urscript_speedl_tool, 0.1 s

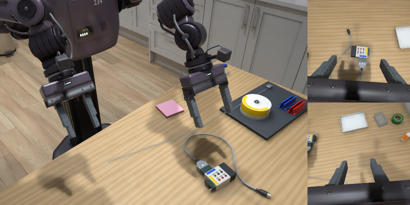R -164 441 487, 37 78 -50, -80 0 -59, 50. L 155 458 553, 31 84 -45, -83 0 -56, 96. Camera 646, 0 60 80, 100 0 0

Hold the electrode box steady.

speedl(in_tool([0.000, 0.000, 0.000, 0.00, 0.00, 0.00]), a=5) # right
rq_move(139) # right
speedl(in_tool([0.003, 0.009, 0.006, 0.00, 0.00, 0.00]), a=5) # left
rq_move(32) # left
